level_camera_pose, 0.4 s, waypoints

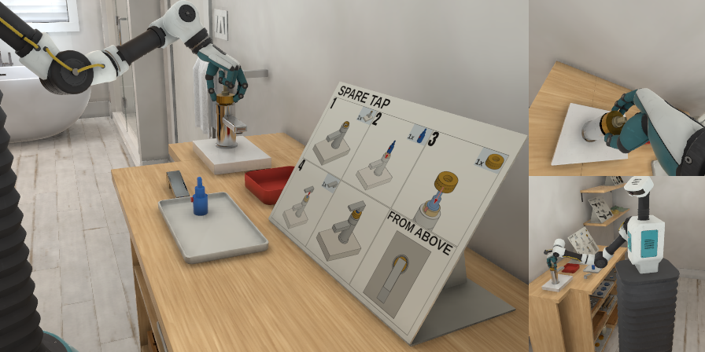R -100 272 1347, -1 100 0, 100 1 0, 41, tips 16 17 124, 24 74 125, 6 73 125, -10 41 57, -21 40 52. Base. Camera 1286, 0 34 94, 100 0 0
R475568587499600500600501500041t500500500i500500500m500500500r500500500l500500500 B500500500

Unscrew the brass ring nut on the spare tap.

R475568587500600500559500581026t499515497i499492499m500492498r500502498
